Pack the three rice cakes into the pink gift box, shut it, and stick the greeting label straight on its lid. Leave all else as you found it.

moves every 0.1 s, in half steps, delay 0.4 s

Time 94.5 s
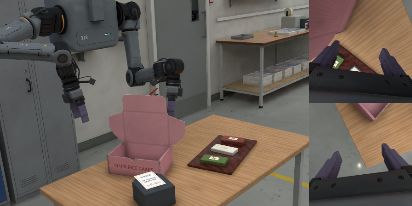C516 R416621612517599500550491414094e338538586 L510632645487598488503512599094e470603723

hold
B503497506
B510490521
B517481538
B522476549
B523476549
B518482538
B509491520
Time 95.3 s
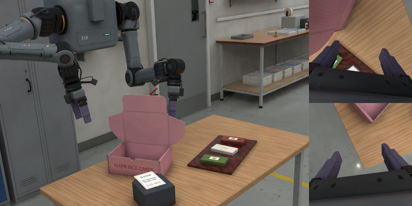C516 R420621609517599500554491416094e342538581 L512632646487598488499512599094e469603722

hold
hold
hold
hold
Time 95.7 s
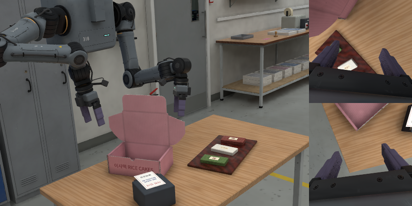C516 R433620597517599502564491424094e360538559 L520632645489598486486513598094e467603717

hold
hold
R515534516510482496460 L519518514498534485500
R531568535518464495460 L539536528497568469500
